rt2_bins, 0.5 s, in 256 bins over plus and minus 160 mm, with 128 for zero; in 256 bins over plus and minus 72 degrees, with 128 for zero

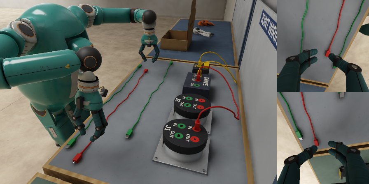R 404 -415 98, -3 -18 -98, 99 -15 0, 28, tips 0 -23 145, 12 22 147, -12 22 147. L 407 258 100, 0 8 -100, -98 -21 -2, 28, tips 0 24 146, 12 -22 147, -12 -22 146. Base. Camera 719 -854 539, -28 82 -49, 95 32 -1

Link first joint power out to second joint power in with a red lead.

0 103 107 98 127 128 142 198 128 128 128 128 128 128 128 128 128 111 147 102 135 129 121 199 128 128 128 128 128 128 128 128 128 128 128 128
